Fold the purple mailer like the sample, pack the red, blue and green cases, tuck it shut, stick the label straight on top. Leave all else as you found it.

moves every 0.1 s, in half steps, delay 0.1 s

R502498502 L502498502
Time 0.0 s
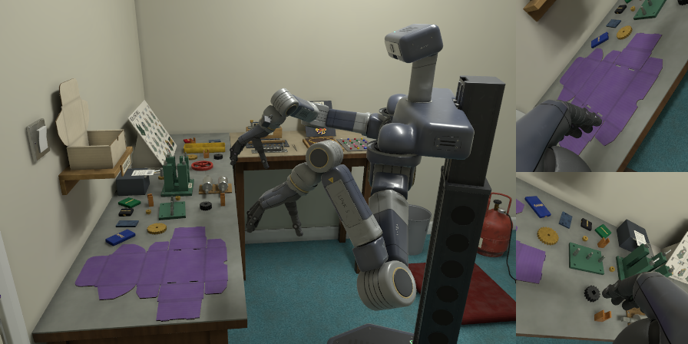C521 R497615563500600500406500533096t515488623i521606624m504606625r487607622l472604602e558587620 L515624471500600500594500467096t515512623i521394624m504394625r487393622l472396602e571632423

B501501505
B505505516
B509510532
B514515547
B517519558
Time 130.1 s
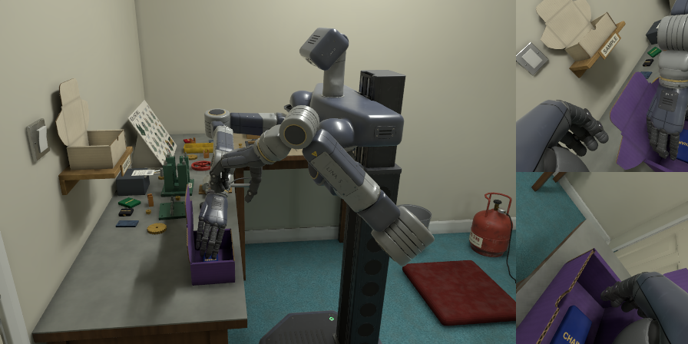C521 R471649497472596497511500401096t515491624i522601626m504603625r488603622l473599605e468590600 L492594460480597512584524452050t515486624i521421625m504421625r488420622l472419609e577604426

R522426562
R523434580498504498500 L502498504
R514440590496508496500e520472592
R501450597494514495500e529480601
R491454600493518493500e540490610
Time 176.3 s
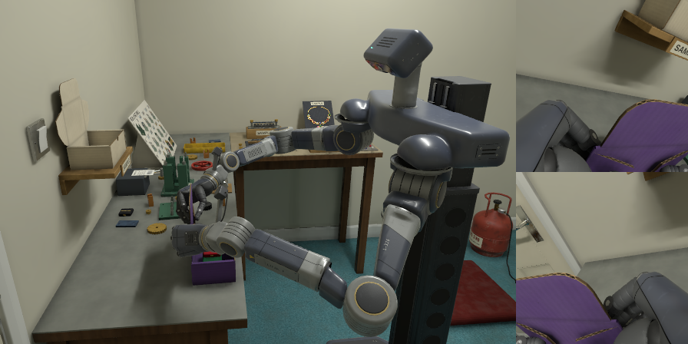C521 R456634504511550414401500488004t516529623i523547624m504548624r488550620l473550610e528608611 L458634482489549586599501512002t518469623i520453625m503452625r487451620l473451609e556628403

R508498501499500508500t502525492i495483492m501490496r501499500 L507514505497500506500
R514502502498500516500t503527490i497482491m502490494 L515508506496500514500
R522504503497500524500t503529489m503490494r500498499 L521504507495500522500
R528506503496500530500 L525502509494500530500
R530508504496500532500e531540512 L529504508494498532500e540534505
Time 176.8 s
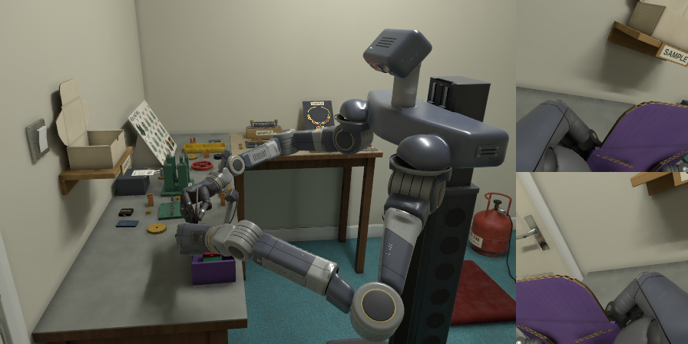C521 R459634505502549413402483488003t515529624i521546624m502547625r488549620l473548609e532613614 L462634483481549585598517512002t517469623i520452625m502452625r487451621l472451609e562633403

R530512504498498534500m503490494r500499500e538558505 L529506508496498532500e542534505
R528516501498498534500 L528510505496500534500
R526518501496500532500 L526512505496502534500
R524520501496500532500 L524516505496500532500
R522522501498500532500 L522518505496500532500
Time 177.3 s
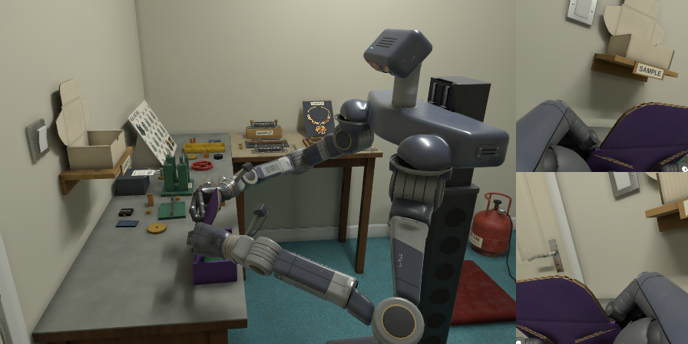C521 R464635506489545411411456489003t515529624i521546624m504547625r488549620l473548609e543630612 L467635484468545583589544510002t517469623i520452625m502451625r487451621l472451609e571641405

R518522500499500526500 L516516504497500526500
R510518499498500518500 L510514503498500516500
R504514498m502489493r501498499 L504510502499498508500
R502512498500500502500
hold
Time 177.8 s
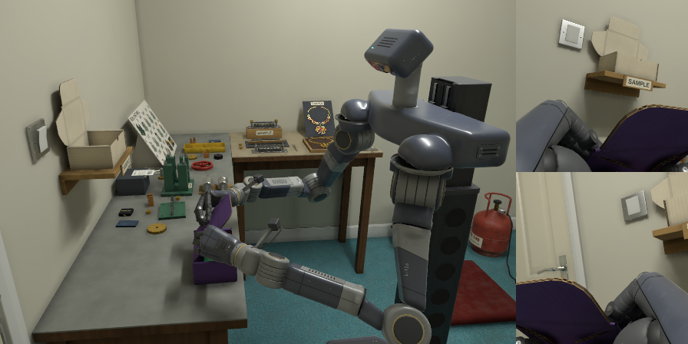C521 R468637506481540410420440490003t515529624i521546624m503547625r488549621l473549609e559652598 L471637484460540582580560510002t517469623i520453625m502451625r487450621l472451609e581653416

hold
R498510502t501522493i498487494m502491495r500499499l499500500
R498510504t500508498i499496498m501497498r500499500l499500500
R497510508t500499500i500501500m500501500r500501500l500501500 Lt503471488m502508495r501503499l501501500
R496510514t500498500i501502501m500502500r500502500l499502500
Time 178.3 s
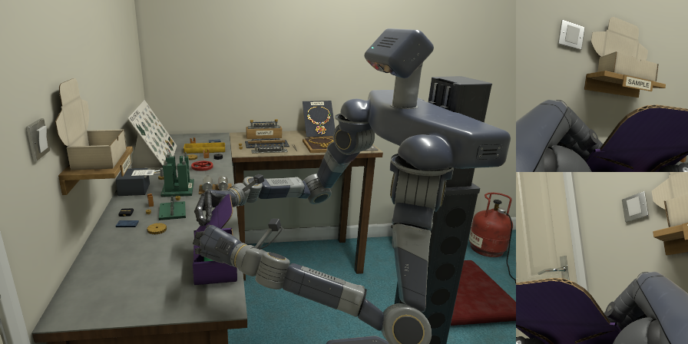C521 R468637506482540410420440490005t516528624i521547624m502549625r488550621l473550609e559653597 L471637484460540582580560510002t517470623i520453625m502451625r487450621l472450609e581653416

R498508520t500497500i501505502m500503500r500504500l500503500
R501504524t500496499i500505501m500504499r500504500l500504500
R501500526t500491500i501517500m500516499r500513501l500519500
R501498528t500483500i500528497m501529500r500523500l500523500 L500506502500500498500
R500498534t500482500i499527497m500519500r499518501l500519500e511496511
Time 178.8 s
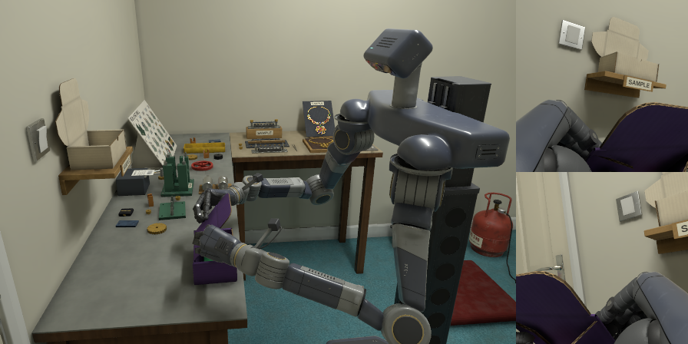C521 R467638513481540410420441490035t515516624i522565626m502567625r488565622l472568610e562654598 L470637484460540582580559510002t517469623i520452625m502451625r487451621l473451609e581653416

R501494540502500498500t500489500i499514499m502511500r500510500l500512500
R501482540507504495500t499500500i499502501r500505500l500506500
R500470532513506494500t500507500i500498501m501501500
R500464520519508492500t500509500
R501460508519510490500t500508500
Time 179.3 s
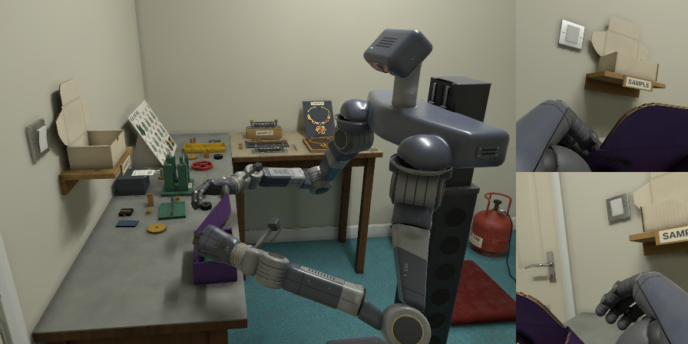C521 R467633522480549415417446488051t515511624i521578625m504578625r487578622l473579609e560642611 L470637484460540582580559510002t517469623i520453625m502451625r487451621l473451609e581653416

R504456500519510490500t500505500e454394567 Lt504471489
R504450497522510489500e459438525
R505444495524514489500e458470499
R511450473516512502500 L500506502501500492500
R525462447504508519500 L500506502502500484500e482460451
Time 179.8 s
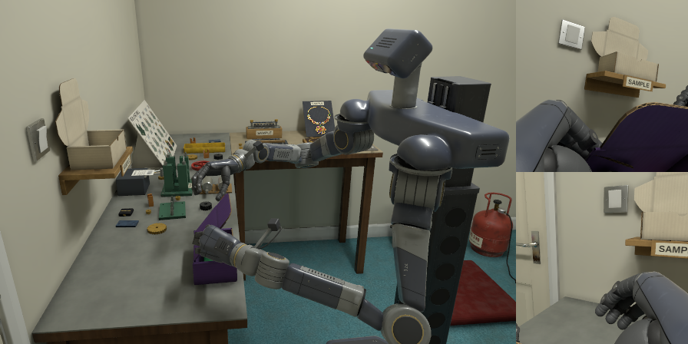C521 R468620520476566429413453487046t515516624i521578625m504578625r487578622l473579609e549627618 L470637484461541582581558510002t517469624i520453625m502451625r487450621l473451609e580652415

R533472431497502528500 L500506502503500478500
R535478430497500528500 L500506502503498476500
R538494436498500518500 L500506502505498476500t505470487i499513493l500503499
R539512448 L500506502505500478500e478456469
R536526468t501498500 L502506502504500484500t507469487i499510495
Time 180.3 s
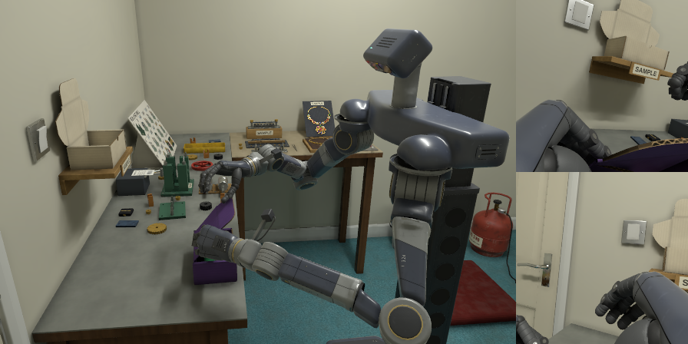C521 R477617503464559428422438489044t514518624i521578625m504578625r487578622l473579609e548644602 L470637484468546583590543511004t515473624i521456623m502451625r487449622l473448610e573637401

R534536484t501497501 L502506502t508467487i498507497m503508496l499504499
R525544495t501496501
R512550499t501495501e545524493 Li499506497m502507496
R496556500t500492500e532516498 Lt509466486i502505498m501506497l498505498
R482556496t499490500e519510496 Lt510466486e496498500
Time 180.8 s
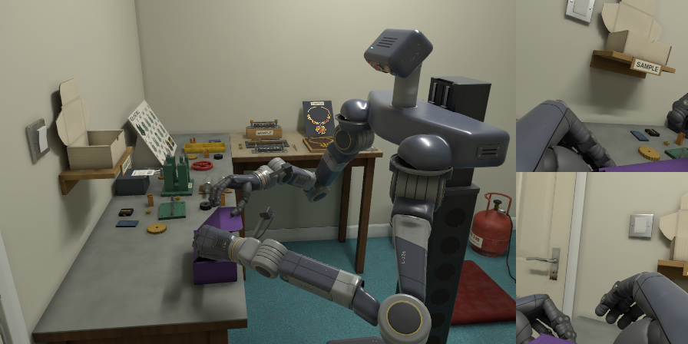C521 R482627501463558427422438489040t517522624i521578625m504578625r487578622l473579609e559652598 L470637484469546583590541510004t515474624i519457623m504452625r487448622l473447610e573636400

R472546495t498489501e505504495
R470534498t497490501e494500497 Lt510466486i499506497
R480520502t496494500e494498499 Lr501505498
Re496500500 Li498508496
Rt496500500
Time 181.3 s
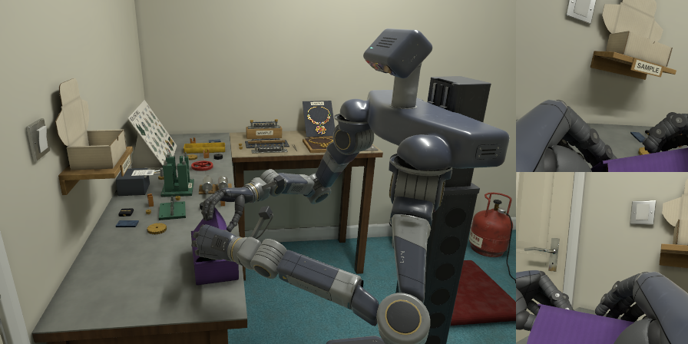C521 R477635500464559427422438489052t517511625i521578625m504578625r487578622l473579609e558652598 L470637484469546583590541511003t518471624i522455624m505451625r487449621l474449609e572635400

Rt496502500
Rt496503500
Rt496504500
Rt495505499
Rt495505499
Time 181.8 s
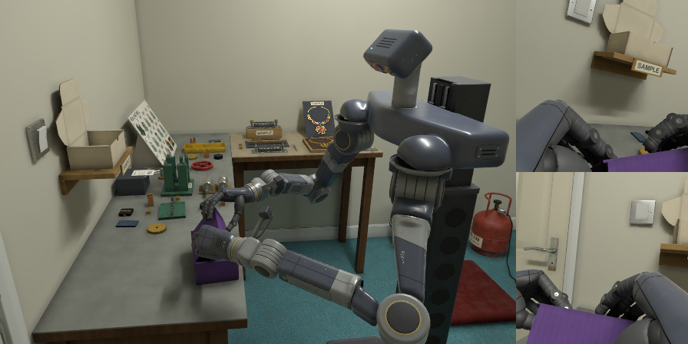C521 R476635500464559428422438489050t516512625i521578625m504578625r487578622l472580609e558653598 L470637484469546583590541511003t518471624i523455624m505451625r488449621l474450609e572636400

Rt498506499i500497500m500498500 Lt508468486i497510495m500507496r501506497
Rt500513498i500493499m500496499
Rt501521497i500490499m500494499r500494500 L506508503500500496500
R502506502500496500500t502531493i500486497m500492498r500493500l500499500 L510512503500500502500e509512507
R504510502498494500500t502533491i499487497l500498500 L514516504499500508500e518524514
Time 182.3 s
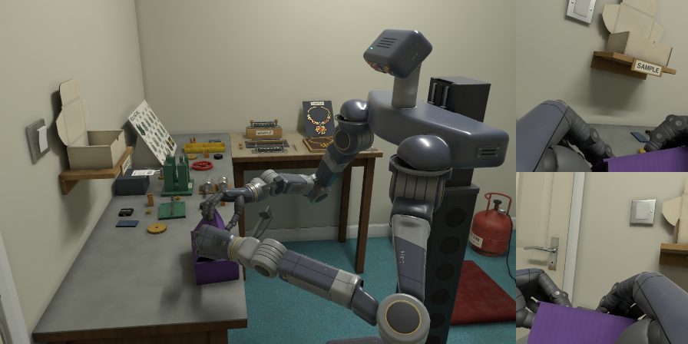C521 R477635500465559427422438488043t516515624i521572625m504574625r487574622l472580609e558651599 L470637484468546583590543511003t519471624i521454624m506451625r488449621l474450609e573636400

R504514502498494500500t502535490i499484496m501491498r500496499 L514520504499500512500e529542528
R504516502500492500500t503536490r500495499l500498500 L516522504498500514500e537558543
R506518503500494500500l500498500 L516524504498500514500
R506520503500496500500t501520493i500484496m500488497r501493498 L512522503498500516500
R506520501500498502500t500517494i500484496m500487497l500498500 L512522503498500516500
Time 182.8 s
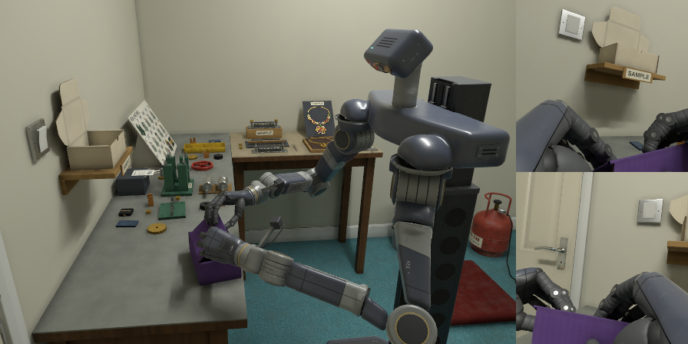C521 R478638501468558425424437484018t518534621i521566624m505569624r487572621l472577609e558648604 L474640485461543581581558508003t519471624i521454624m506451625r488449621l474450609e582651413

R506520499500498502500t499516495 L510524503498498514500
R506520499500500502500t499514496i499490498m500491499r500495499 L508524503501500510500
R506520497500500502500t499509498i499495499m500495500r500498500l500499500 L506522501501500506500t508468486i498509496r501505497l498503499
Rt499505499i499498500m500497500r500500501 L502518500
Rt499502500i500501501m500498500
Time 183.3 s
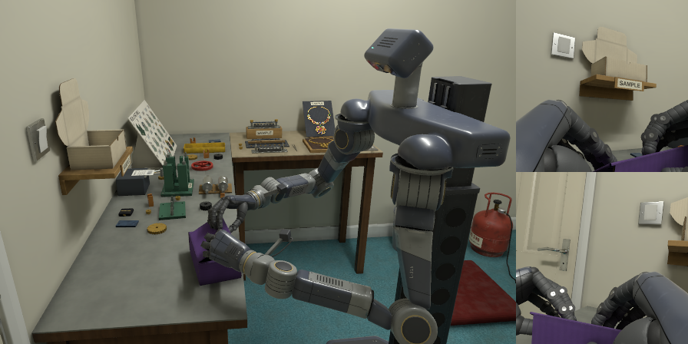C521 R480641501467556424426435484017t516531623i521561624m504566625r488570621l473576609e561649604 L475642485455540580572569506004t519471624i520454624m506450625r488448621l474449609e588660426

Rt499499500i500503501m500498500
Rt499498500i500503501m500499500
Rt499497500i500503500
Rt499497501m499499500
Rt499498501
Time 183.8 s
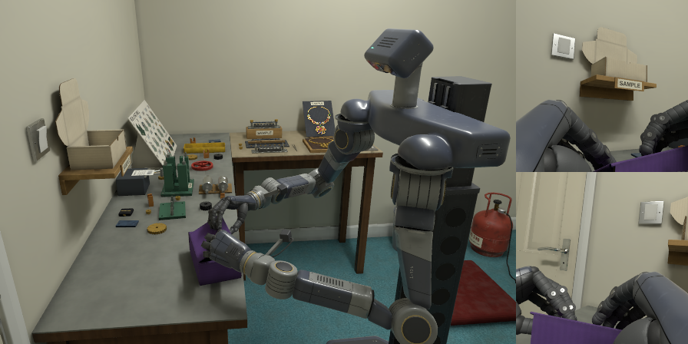C521 R480641501467557424426435484025t516527624i521566625m504567625r488571622l473575609e562649604 L475642485455540580572569507004t519471624i519454624m506450625r488448621l474449609e589660427

Rt499502500i500498500r500497499
Rt499505499i500497500m500497499
R500500498500500500500
Rt499506499i500497500m500495499
Ri500498499
Rt499506499 L498514500
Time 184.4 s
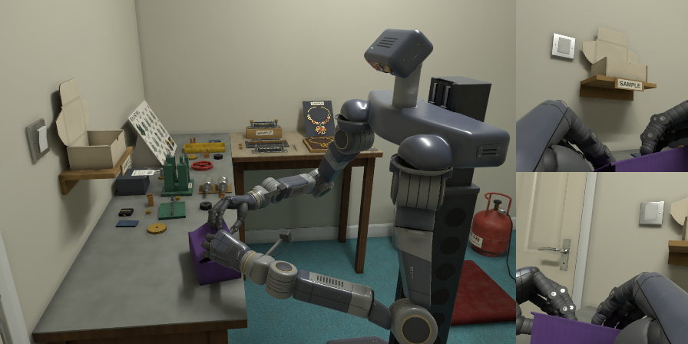C521 R480641501467557425426435484024t516526624i521563625m504567625r488571621l473575609e562649604 L475642485455540580572569507004t519471624i519454624m506450625r488448621l474449609e589660427

R500500500500500500500t499507499m500495499
Ri500498500 Li500508496m499509496r501505498
hold
Rm501494498
Lt507472489i501507497m500507497r500504498l500502499
Rt500503500i500499500m500498500r500499500 L498514496t503488497i500503499m500503499r500502499l499501500
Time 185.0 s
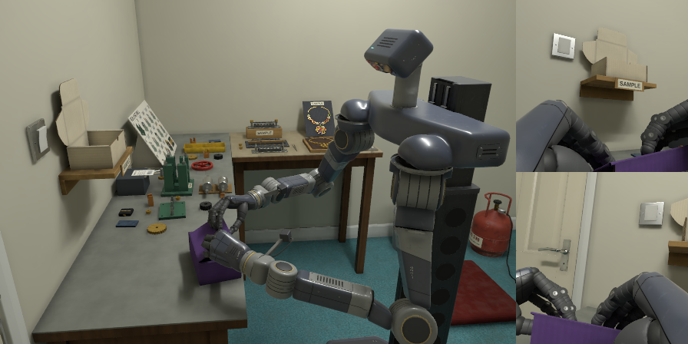C521 R480641501467557425426435484023t516527624i521562625m504567626r488570621l473575609e562649604 L475642485455540580572569507005t520471624i519453624m504449626r488448621l474449609e589660427

Rt500499500i500501500m499501500r500501500l500501500 L501514492t500501500i499500500m501500500r500499500l500499500
Rt500498500i500503500m499503500r500502500l500502500 L501512488503500494500t500502500i499499500m501499499r500499500l500498500
Rm500503500r500503500 L502510486t500503500i499495501m500498499r500498500l499496500
R500498498500500498500m500502500l500499500e503506492 Lt500503500i500496500m500497499r500497500l499497500
Ri500501500r500499500l500496500e510514483 Lt499505500i500486500m500489500r500492500l495485500
